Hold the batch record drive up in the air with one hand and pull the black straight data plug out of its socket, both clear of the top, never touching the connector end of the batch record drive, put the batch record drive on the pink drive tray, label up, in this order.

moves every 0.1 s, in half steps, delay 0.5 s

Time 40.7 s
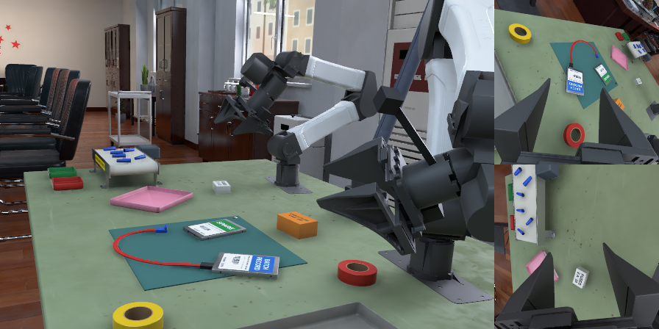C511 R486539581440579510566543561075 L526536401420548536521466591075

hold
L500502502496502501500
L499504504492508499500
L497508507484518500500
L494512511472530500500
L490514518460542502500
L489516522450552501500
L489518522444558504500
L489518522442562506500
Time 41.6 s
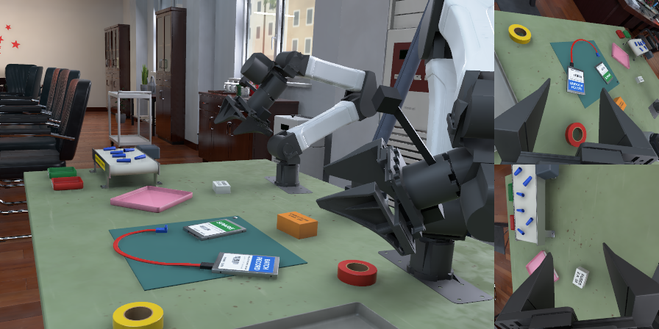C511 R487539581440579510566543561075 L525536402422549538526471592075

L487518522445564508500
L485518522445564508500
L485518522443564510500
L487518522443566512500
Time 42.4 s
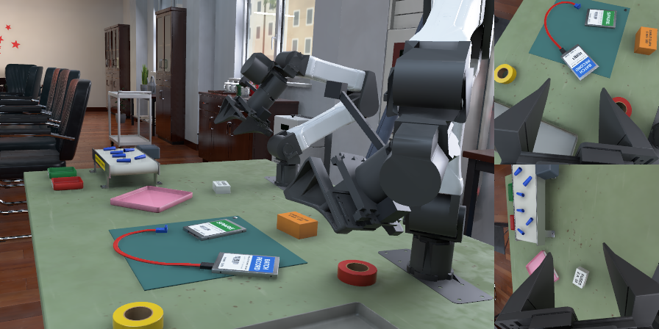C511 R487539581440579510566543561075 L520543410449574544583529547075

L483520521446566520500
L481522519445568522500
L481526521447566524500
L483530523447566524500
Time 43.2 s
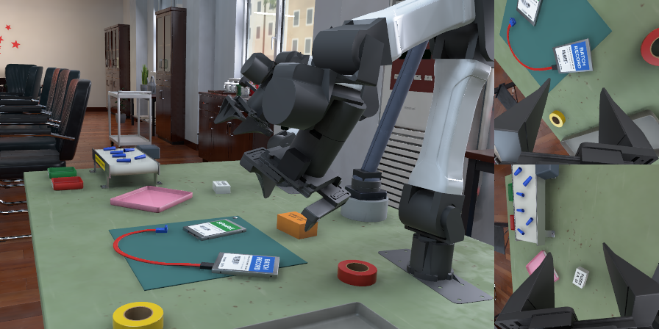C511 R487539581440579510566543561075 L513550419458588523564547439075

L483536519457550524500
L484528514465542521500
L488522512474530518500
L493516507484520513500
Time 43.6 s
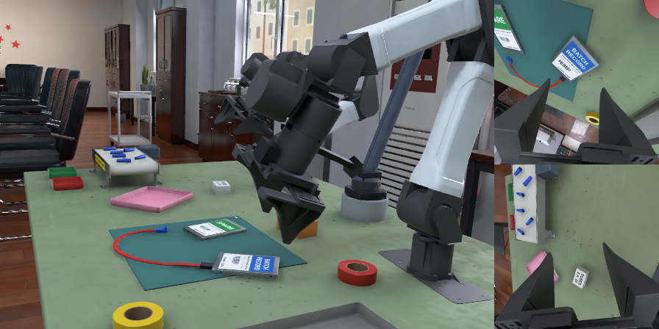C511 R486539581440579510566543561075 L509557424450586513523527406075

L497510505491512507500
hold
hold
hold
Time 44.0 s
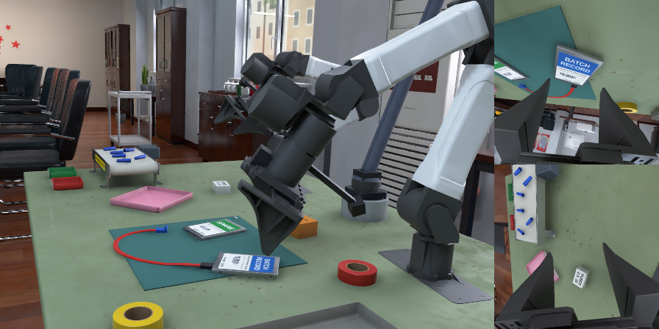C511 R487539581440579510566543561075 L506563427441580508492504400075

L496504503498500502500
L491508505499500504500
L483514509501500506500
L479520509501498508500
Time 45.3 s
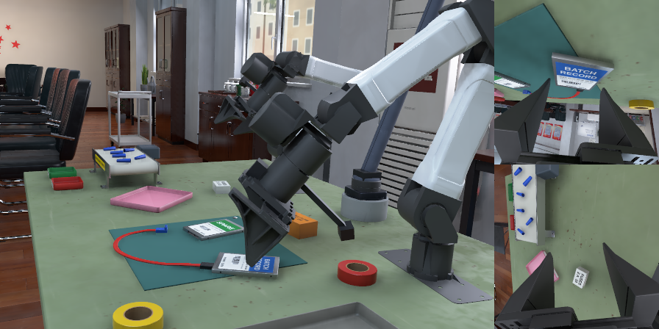C511 R487539581440579510566543561075 L502568430435575508488500401075

R500494429487498484500
R498490401482500476500
R495486383480498473500 L504498499500502498500
R497488383480498471500 L502486500500504498500
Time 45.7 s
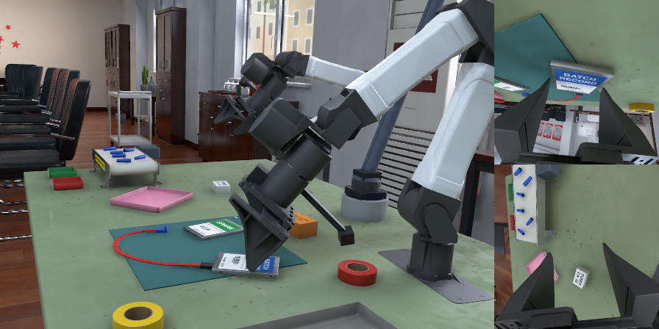C511 R486539580441580509567543561075 L502571430435576508488500401075

R499490381480498471500 L501458504498508498500
R501494381482498470500 L495432509498514502500
R501494381481498468500 L490422512499522504500
R503490380480498471500 L488432518499532504500
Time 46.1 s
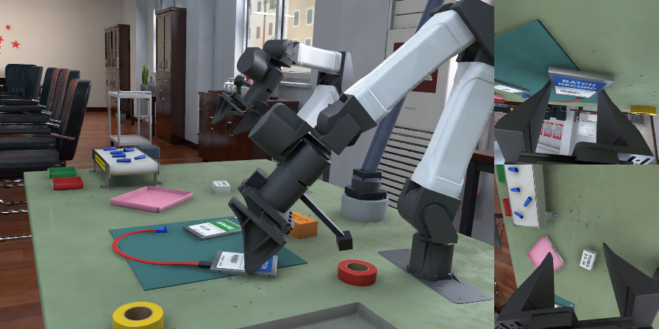C511 R486537563452588500572539557075 L502572430434575509487500401069

R502488376478498471500 L491446520498538502500
R502490376480498471500 L493454519498538502500
R500490377479498469500 L493462519498538502500
R502492376479498469500 L490468518500538502500
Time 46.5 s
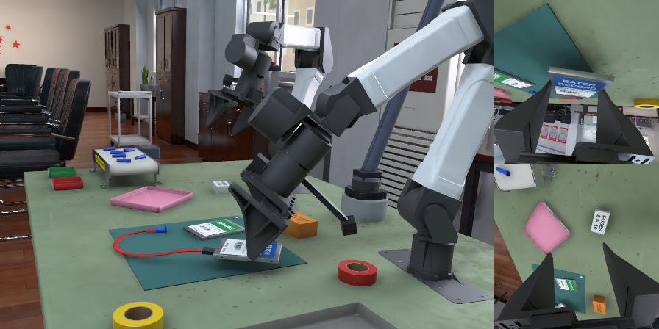C511 R485536539471595486578532553075 L502562431437576514479500402069

R503496380480500471500 L490474518500536502500
R503500380482500470500 L492474515498536502500
R502502378480498471500 L492474517498538502500
R503506380480498471500 L493474519498538502500
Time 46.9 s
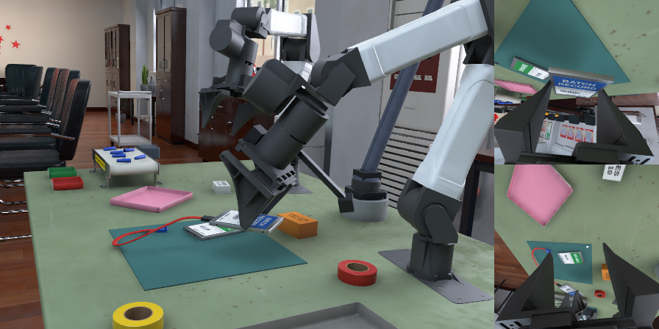C511 R485533515490595471583524550075 L502554435442577528454499411069

R503510380479498469500 L493474519500538502500
R501512383480498471500 L494476517500536502500
R501512399482498474500 L495478519500534502500
R502512419487498480500 L496482513500526502500
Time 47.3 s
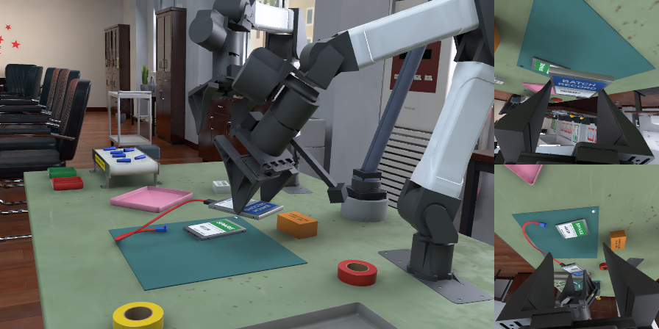C511 R485533491508590458587514548075 L501550438451577541434498425069

R502510445492500485500 L495486509500518502500
R501506465495500491500 L497490507500512502500
R502504484
R501502492
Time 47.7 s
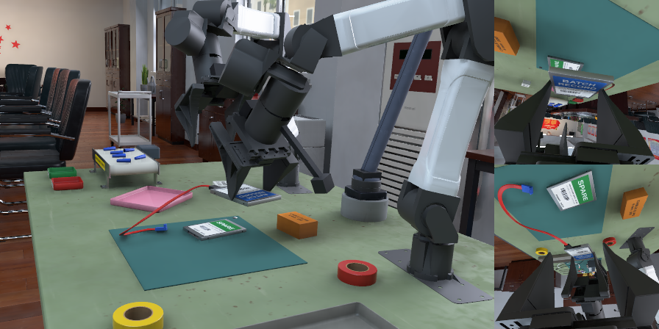C511 R485535469525580446588504548075 L500546441462577551418497443069

L497496507
hold
L497496505
hold
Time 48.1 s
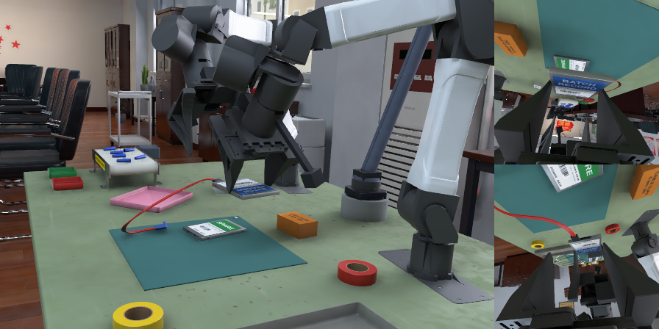C511 R485536462531576442588500548075 L500545442467578554413497450069

hold
hold
hold
hold
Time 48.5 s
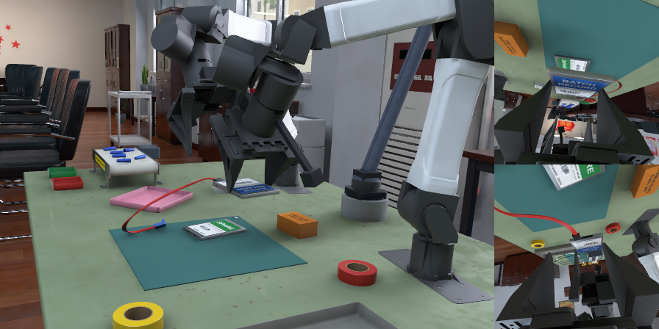C511 R485535461531576442588501548075 L500545442467578554413497451069

R505508491500498498470
R508516487498496498500
R511524478495494497500
R512532472495494497500
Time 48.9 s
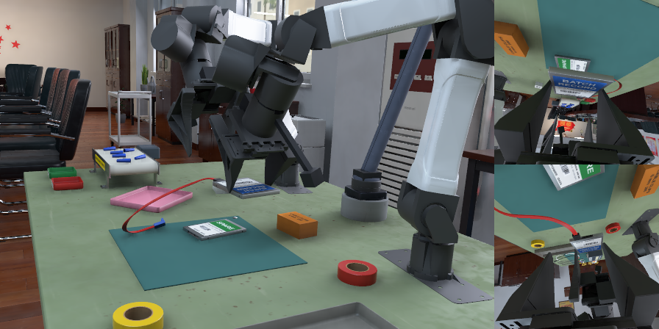C511 R485535461531576442588501548075 L500545442467578554413497451069

R514534472495494497500
R515534476497494496500
R513532480
R512528484500498498500
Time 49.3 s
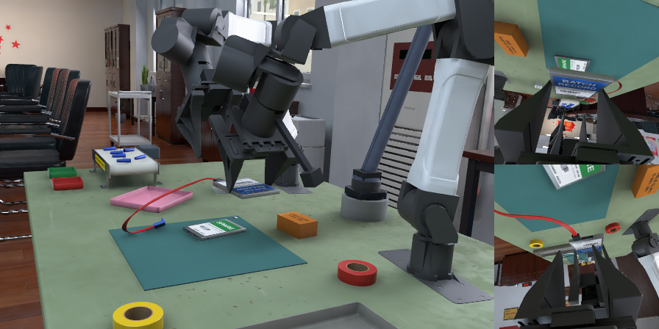C511 R485537460532575442587501549045 L500545442467578554413497451069

R509522491
R505518495
hold
hold
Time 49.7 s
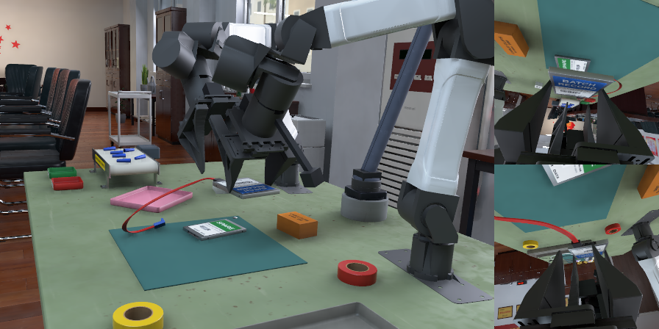C511 R488543454536573441585501552045 L500545442467578554413497451069

hold
R504506497500500498476
R503506495500500498460
R506504497502498500461
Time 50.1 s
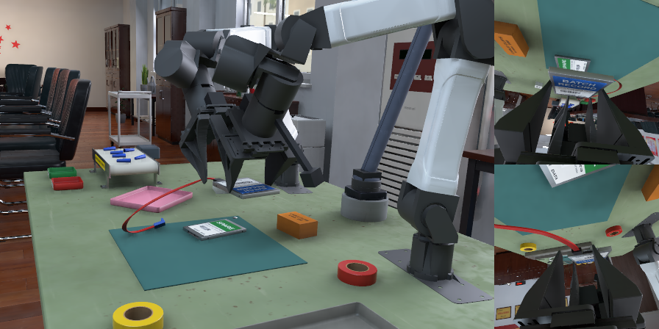C511 R489546453536572441585501552045 L500545442467578554413497451069

hold
R504502497500500500500
R502502500 L498496500500502500500
R492508515506504501500 L508500489497498494500
R483514533514508502500 L519504479493494491500
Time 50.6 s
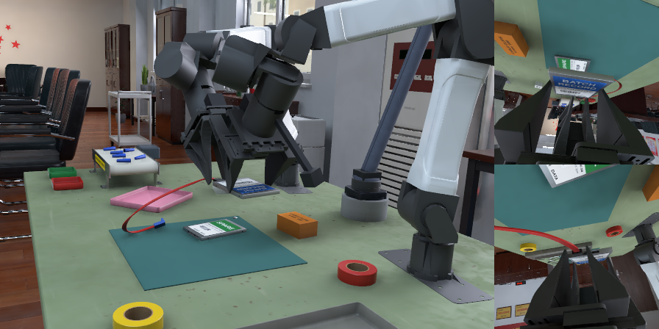C511 R489546453536572441585500552013 L500545442467578554413497451069

R477518548523510503500 L530508467488490486500
R469522561527514504500 L538510456483488482500
R462526572531516506500 L545514449479486479500
R456530583535518507500 L550520442476482475500
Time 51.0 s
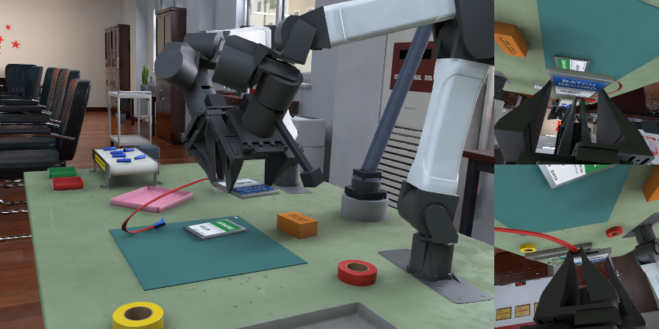C511 R488546453536572441585500552013 L500545442467578553413497451069

R451536590539520506500 L556524437474480472500
R448538599543522506500 L559524431471478470500
R442538603546524507500 L562526426469478468500
R439538608548524509500 L564526424469478466500
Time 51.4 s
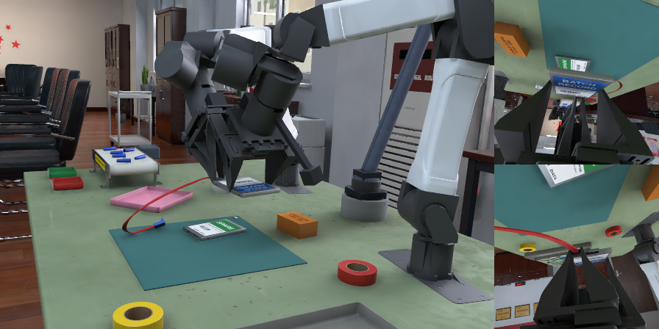C511 R488546454535573442586500552013 L501544441468579552413497451069

R462524574531514506500 L548516457480488477500
R491512538519506503500 L529506480488494488500
R502506516 L515502490493496495500
hold
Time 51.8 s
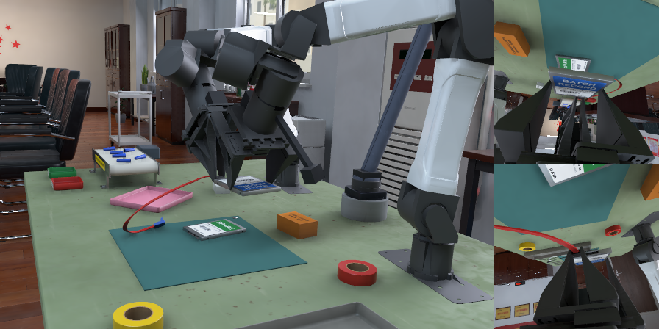C511 R486547457533576444587499550013 L502545439469581549414498449069

R505502503
hold
hold
hold
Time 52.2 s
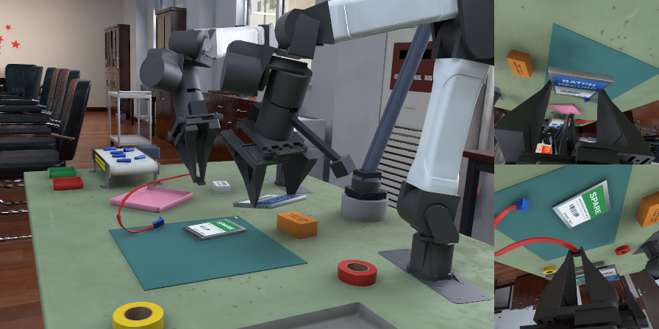C511 R479550469526586455591493540013 L510548430477590537419502442069

hold
hold
hold
hold
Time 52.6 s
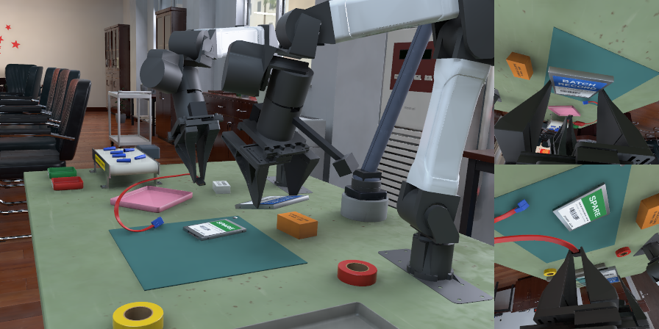C511 R479551469526586456591493540013 L510548430477590536419502442069

hold
hold
hold
hold
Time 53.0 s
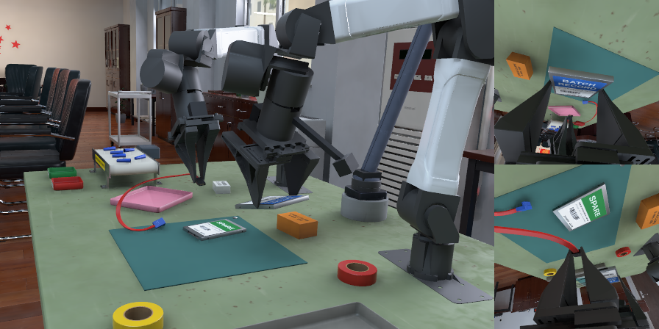C511 R479551469526586456591493540013 L510548430477590536419502442069

hold
hold
hold
hold
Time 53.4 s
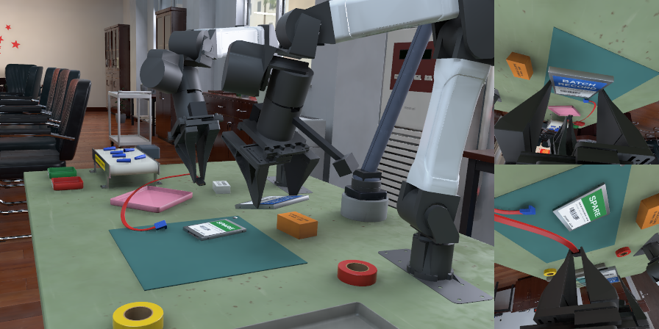C511 R479551469526586456591493540013 L510548430477590536419502442069

hold
hold
hold
R503504492502498500500
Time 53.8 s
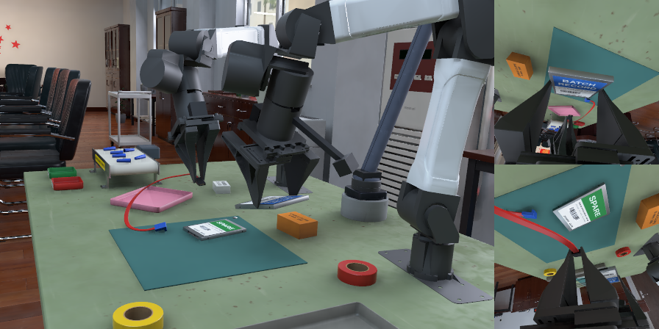C511 R479551469526586456591493540013 L510548430477590536419502442069

R505510477498494500500
R503518451494492501500
R504526433490488501500
R504530417486486502500
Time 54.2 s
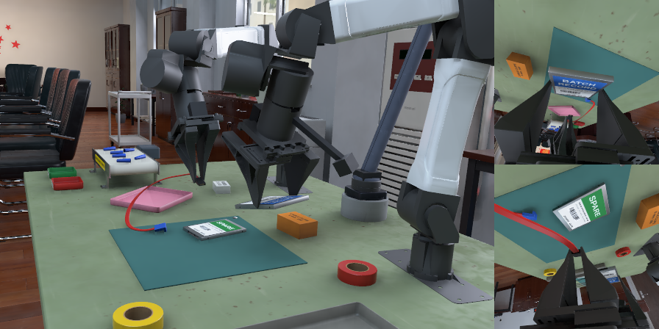C511 R479551469526586456591493540013 L510548430477590536419502442069

R508532416486486500500
R506538418488488500500
R505550426490488501500
R506562445492490501500
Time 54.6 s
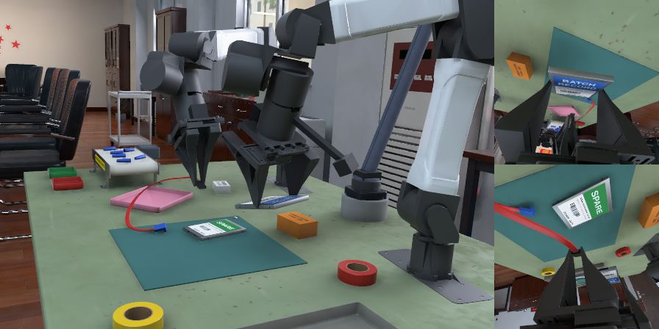C511 R479553463527585455590495543013 L510548430477590536419502442069

R505566463
R503558479496496499500
R502548486
R507538493
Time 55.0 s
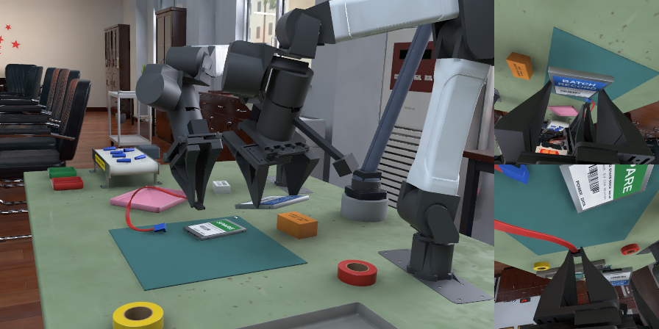C511 R480559447530581450586500551013 L510548430477590536419502442069

R503524495
hold
hold
hold
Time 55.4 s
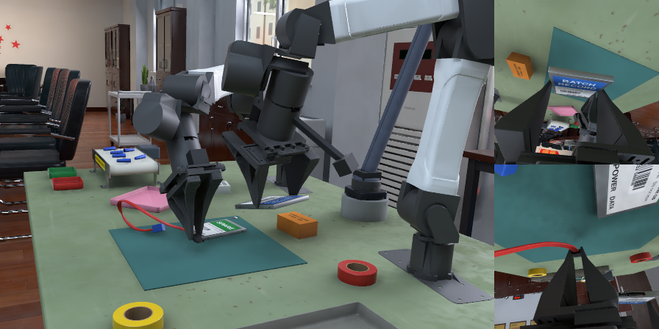C511 R480571441532579448584503554013 L510548430477590536419502442069

R504514499502498500521
hold
hold
hold
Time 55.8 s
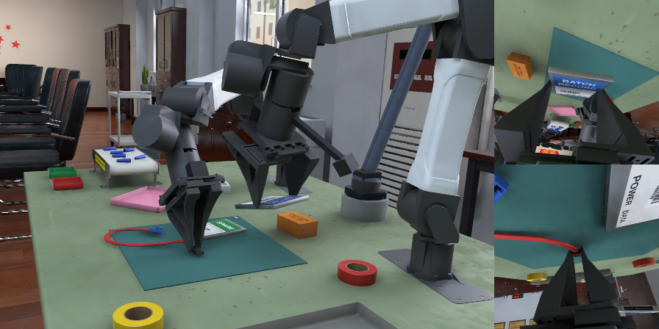C511 R480573440532579447584503554013 L510548430477590536419502442069

hold
R505506505502500498500
R503494508
R506470511502502498500
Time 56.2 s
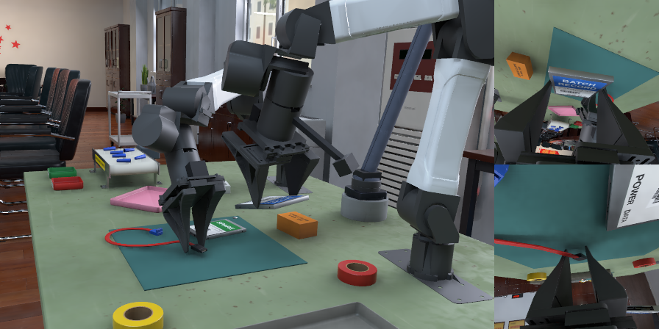C511 R480573439531579447584503555034 L510548430477590536419502442069

R502436516502504500540
R494408529498510500540
R483394547494516501540
R476406572494524501540 L497498507500498500500
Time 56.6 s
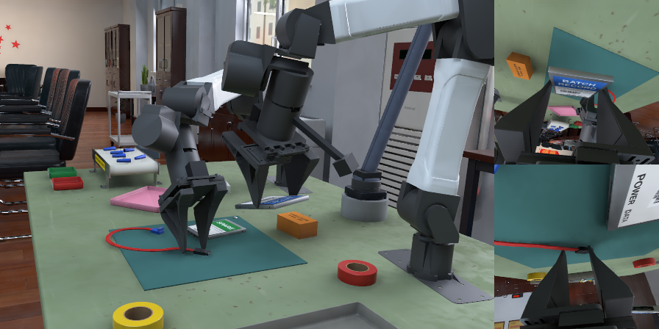C511 R480573440531579447584503554034 L510548430477590536419502442069

R473434593496530503540 L489500520500494500500
R475464609498534500540 L468500545501490504500
R478482614500536498533 L448498574503488506500
R479490616500536498500 L435496592505486507500
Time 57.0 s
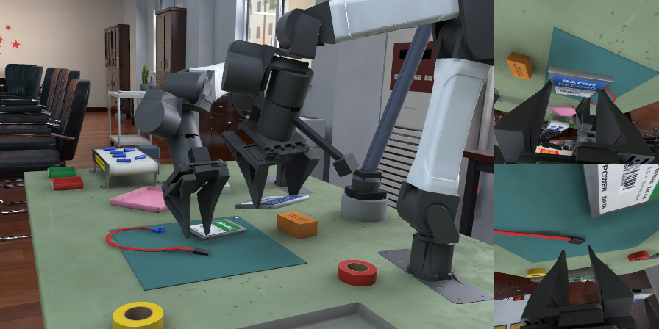C511 R480562445530579447586501551034 L510548430477590536419502442069

R477490617500536500500 L429496597505484507500
R475488617498536500500 L431496597505484509500
R472486613496536501500 L433496597505486509500
R472488613496536499500 L435494594505486507500
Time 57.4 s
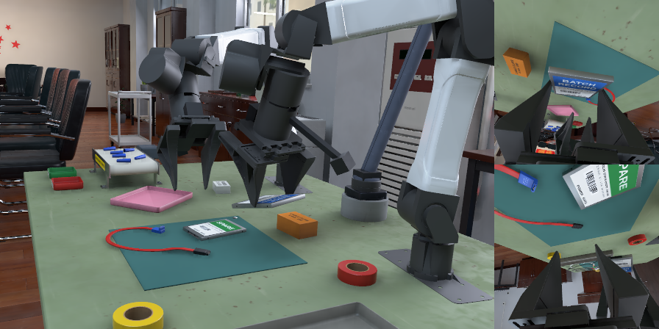C511 R474550463518578439595504532074 L507548436474590535422502438069

R472490613498538498500 L435494596505486507500
R470492616498538498500 L436494598505484507500
R470492616498536500500 L436498600505484509500
R471490617498536500500 L432498603505484509500
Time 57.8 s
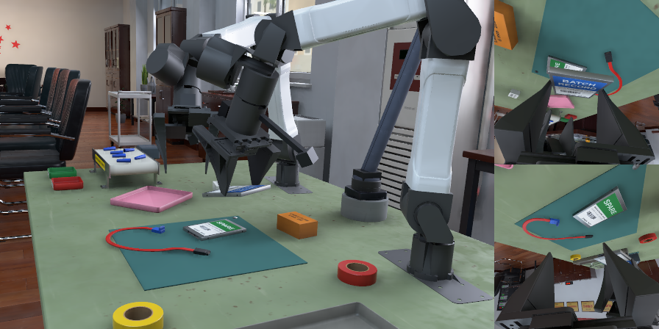C511 R470548486503577436600503508075 L494548455466587535429501430069

R473488617498536500500 L434498603505486507500
R476488615498536498500 L434498601505486507500
R476490613498536498500 L434502599505484507500
R476490615496536499500 L434510601505484507500
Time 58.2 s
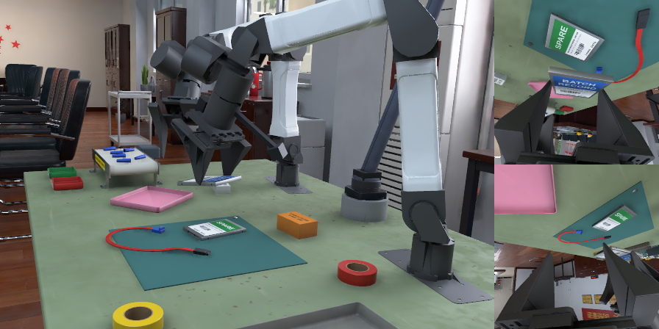C511 R464546508487576436598502483075 L482547474459585534436500423069

R476488615496536499500 L438518600503486508500
R479488608498532498500 L443536591503486508500
R480490596498530498500 L447554581503488506500
R482490573498524500500 L455564565503490504500
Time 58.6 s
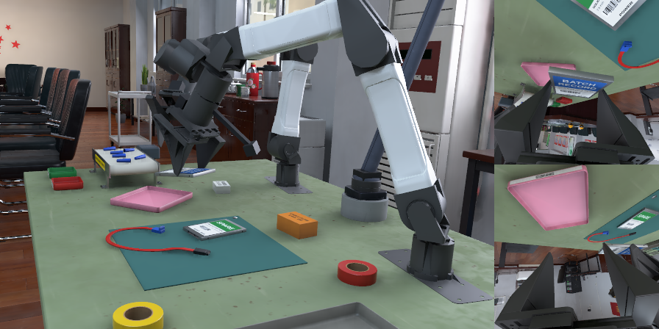C511 R458543531471575441591502459075 L469547493451581532445500416069

R487494548498516500500 L465560552503492504500
R494496527 L477544534
L483526525502496502500
L490510516
